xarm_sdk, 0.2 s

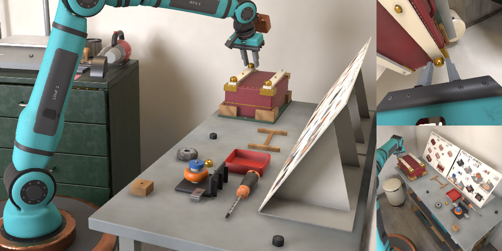R 274 801 938, -8 42 -90, -99 -17 0, 32. Camera 1403 -650 1329, -67 67 -33, 70 71 1
arm.set_servo_cartesian([274.2, 800.8, 938.4, 179.8, 25.6, -80.2])
arm.set_gripper_position(249)

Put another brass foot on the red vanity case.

arm.set_servo_cartesian([274.1, 801.2, 937.6, 179.8, 25.0, -80.2])
arm.set_gripper_position(266)
